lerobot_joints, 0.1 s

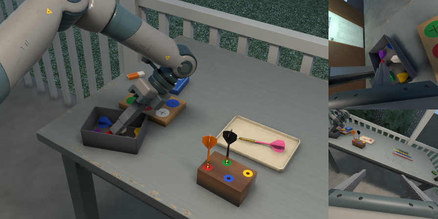R joints 57 29 -34 117 -111 80 -5, 638 -34 228, 41 70 -58, 90 -40 15, 128. L joints -45 112 1 78 -55 97 123, 297 672 47, -67 -23 -70, 42 66 -62, 0. Torso joints 620. Camera 446 -143 741, -2 79 -61, 100 2 0
{"right_j1.pos": 57.1, "right_j2.pos": 29.5, "right_j3.pos": -34.5, "right_j4.pos": 117.4, "right_j5.pos": -110.8, "right_j6.pos": 79.7, "right_j7.pos": -4.8, "right_grip.pos": 100, "left_j1.pos": -44.6, "left_j2.pos": 112.1, "left_j3.pos": 1.0, "left_j4.pos": 77.9, "left_j5.pos": -55.3, "left_j6.pos": 96.7, "left_j7.pos": 123.2, "left_grip.pos": 0, "t1.pos": 620.0}

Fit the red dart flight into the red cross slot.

{"right_j1.pos": 57.1, "right_j2.pos": 29.5, "right_j3.pos": -34.5, "right_j4.pos": 117.4, "right_j5.pos": -110.8, "right_j6.pos": 79.7, "right_j7.pos": -4.8, "right_grip.pos": 100, "left_j1.pos": -36.7, "left_j2.pos": 112.6, "left_j3.pos": -2.7, "left_j4.pos": 79.4, "left_j5.pos": -55.4, "left_j6.pos": 100.7, "left_j7.pos": 123.9, "left_grip.pos": 0, "t1.pos": 620.1}
